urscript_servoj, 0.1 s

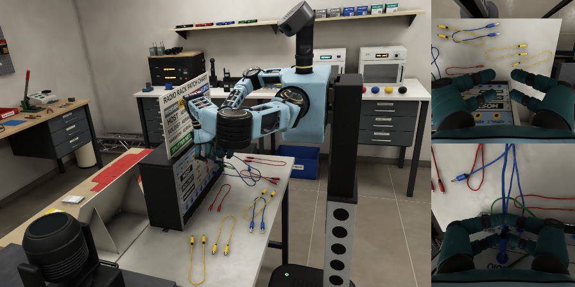R joints 88 23 -111 103 80 -79 -12, 410 -82 946, 3 -17 -98, -7 98 -18, 0, tips 19 -4 107, 19 6 107, -19 12 107, -19 -12 107. L joints 113 75 -108 127 -74 97 142, 333 276 1106, -20 0 -98, -1 100 0, 20, tips 19 18 109, 19 -18 109, -19 -18 109, -19 18 109. Torso joints 804. Base. Camera -99 1231 1607, 37 -85 -38, -93 -36 -8
servoj([1.5439, 0.4064, -1.9408, 1.8045, 1.3972, -1.3751, -0.2024]) # right
rq_move(255) # right
set_thumb([0.019, -0.004, 0.107]) # right
set_index([0.019, 0.006, 0.107]) # right
set_middle([-0.019, 0.012, 0.107]) # right
set_ring([-0.019, -0.012, 0.107]) # right
servoj([1.9682, 1.3162, -1.8841, 2.2244, -1.2943, 1.6917, 2.4815]) # left
rq_move(210) # left
set_thumb([0.019, 0.018, 0.109]) # left
set_index([0.019, -0.018, 0.109]) # left
set_middle([-0.019, -0.018, 0.109]) # left
set_ring([-0.019, 0.018, 0.109]) # left
set_torso([0.804])
set_base([0.000, 0.000, 0.0000])

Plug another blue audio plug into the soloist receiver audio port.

servoj([1.5424, 0.3997, -1.9351, 1.7728, 1.4035, -1.3750, -0.2284]) # right
set_thumb([0.019, 0.008, 0.097]) # right
set_index([0.019, -0.010, 0.092]) # right
set_middle([-0.019, -0.006, 0.091]) # right
set_ring([-0.019, 0.006, 0.091]) # right
servoj([1.9678, 1.3156, -1.8843, 2.2233, -1.2942, 1.6916, 2.4809]) # left
rq_move(209) # left
set_index([0.019, -0.019, 0.109]) # left
set_middle([-0.019, -0.019, 0.109]) # left
set_ring([-0.019, 0.019, 0.109]) # left
